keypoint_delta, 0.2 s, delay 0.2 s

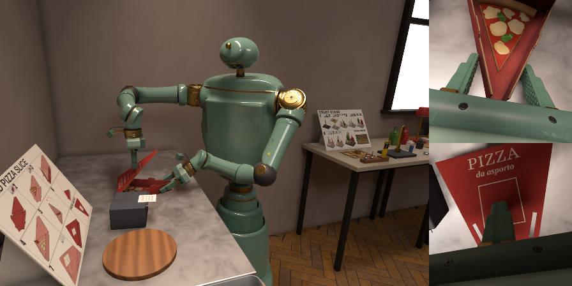R -308 384 983, 0 100 0, -32 0 95, 0. L -207 489 1018, -82 51 -27, -32 0 95, 60. Base. Camera 506, 1 27 96, 100 -3 0

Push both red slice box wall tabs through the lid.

R526529509 L500501500503499490496499509 B500500500
